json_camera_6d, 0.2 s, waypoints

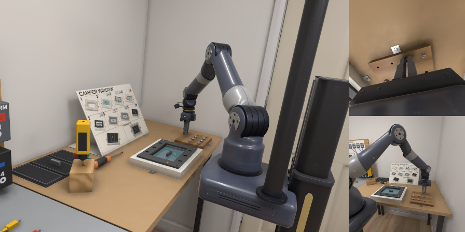R 65 93 1447, -10 96 25, 39 -19 90, 8. Base. Camera 481, 11 -96 -25
{"arm": {"position": [0.065, 0.093, 1.447], "rotation": [-0.914, -0.189, 0.358, 0.392, -0.188, 0.901], "gripper": 0.008}, "base": [0.000, 0.000, 0.000]}

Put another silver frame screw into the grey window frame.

{"arm": {"position": [0.066, 0.084, 1.444], "rotation": [-0.914, -0.189, 0.358, 0.392, -0.188, 0.901], "gripper": 0.000}, "base": [0.000, 0.000, 0.000]}
